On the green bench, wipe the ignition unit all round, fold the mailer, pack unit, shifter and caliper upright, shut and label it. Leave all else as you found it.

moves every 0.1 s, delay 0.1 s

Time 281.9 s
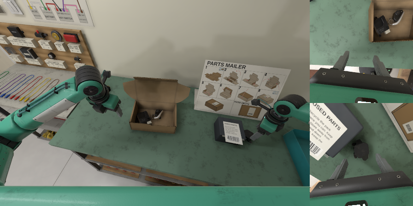C551 R623657323500600500571500570078e658567243 L452622335506598517594500466066e369605296 E500550

R499522499
R499520499
R499519499
R500511499
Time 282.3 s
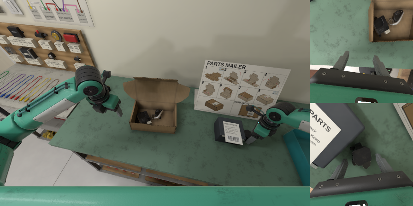C551 R623667322500600500571500570078e658570246 L452622335506598517594500466066e369605295 E500550

hold
hold
R499499499500500500460
R499499499500500500460
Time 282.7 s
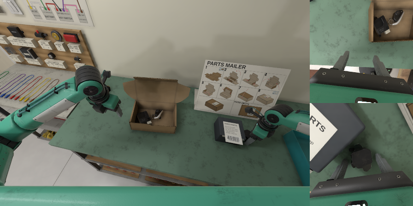C551 R623667323500600500571500570074e658571246 L452622335506598517594500466066e369605296 E500550

R499499499500500500460
R499499499500500500460
R499499499500500500490
R500499499500500500490
R500499499500500500490
hold
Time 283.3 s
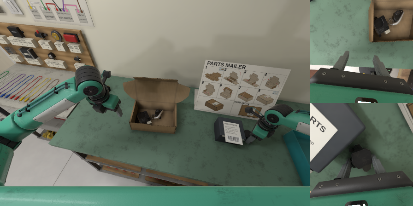C551 R623667323499600500571501570054e658571246 L452622335506598517594500466066e369605295 E500550

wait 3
R499475499 L510491502505516491509e486487494
R499452500 L522482505509532482519e479483488
R498439500 L525477504511538477500
R497441499 L525476503512539477503
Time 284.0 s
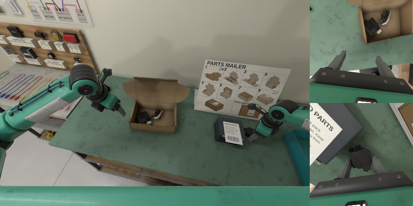C551 R623655322500600500571500570054e658566241 L458618336527594519579490440085e363601291 E500550

R493445500500500501500 L525476504516537477500
R485451502500500503500 L526475505520534476500
R469461504500500511500 L525475505524532476500
R455469505500500519500 L524474505526530476500
